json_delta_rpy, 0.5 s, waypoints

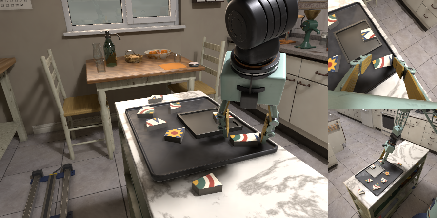R 808 -64 43, 28 36 -89, 78 -62 0, 87. Camera 435 -531 365, 27 88 -40, 95 -31 -4

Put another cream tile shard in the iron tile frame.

{"arm": {"position": {"x": -0.6, "y": 0.1, "z": -0.2}, "rotation": {"roll": -0.1, "pitch": 0.0, "yaw": 0.0}, "grip": 0.39}}
